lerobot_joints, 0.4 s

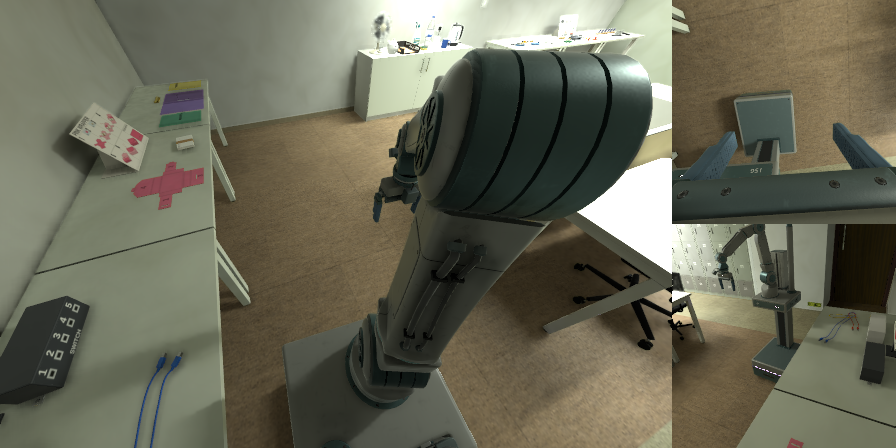R joints 19 1 -9 123 0 56 -28, 377 -166 345, 0 0 -100, 0 -100 0, 110. Torso joints 555. Base. Camera -2 127 813, 63 -19 -76, -29 -96 0
{"j1.pos": 19.0, "j2.pos": 1.3, "j3.pos": -8.8, "j4.pos": 122.8, "j5.pos": 0.3, "j6.pos": 55.8, "j7.pos": -27.9, "grip.pos": 100, "t1.pos": 554.5, "forward.pos": 0.0, "left.pos": 0.0, "turn_left.pos": 0.0}

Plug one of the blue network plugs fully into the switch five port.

{"j1.pos": 18.9, "j2.pos": 1.4, "j3.pos": -8.7, "j4.pos": 122.8, "j5.pos": 0.2, "j6.pos": 55.8, "j7.pos": -27.7, "grip.pos": 100, "t1.pos": 554.5, "forward.pos": 17.7, "left.pos": 0.8, "turn_left.pos": 5.5}
